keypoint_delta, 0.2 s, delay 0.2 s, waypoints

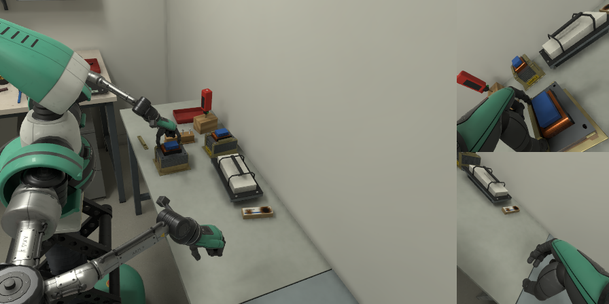R 3 814 617, 0 100 0, 84 0 54, 30, tips 15 25 124, 24 69 126, 6 70 125, -10 40 66, -22 39 59. L -191 907 1268, 0 100 1, -91 0 -42, 51, tips 14 -3 124, 15 -93 125, 6 -45 63, -10 -43 56, -22 -42 51. Base. Camera 1005, 5 59 80, 100 -8 0

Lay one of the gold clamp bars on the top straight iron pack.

R500500500504499501496500496t500500500m500499500r500500500l500500500 L500491500496500498504500502t500501500i500501500r500500500l500500500 B500500500
